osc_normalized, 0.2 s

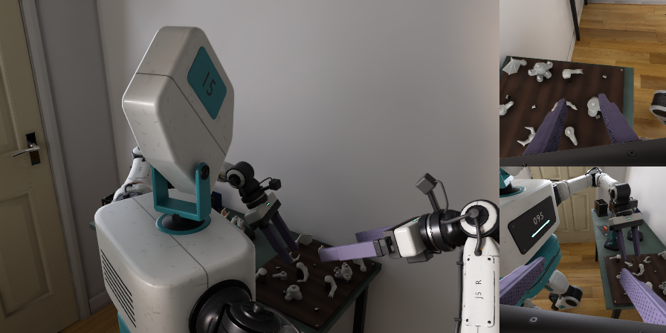R 335 -161 1072, -28 83 -48, 96 22 -18, 128. L 445 137 859, 31 -47 -82, -83 -56 0, 53. Camera -231 -671 1533, 52 77 -37, 83 -56 -1

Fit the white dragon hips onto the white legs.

[0.000, 0.000, 0.000, 0.000, 0.000, 0.000, -1.00, -0.019, -0.135, -0.184, 0.008, 0.000, 0.054, 0.17]
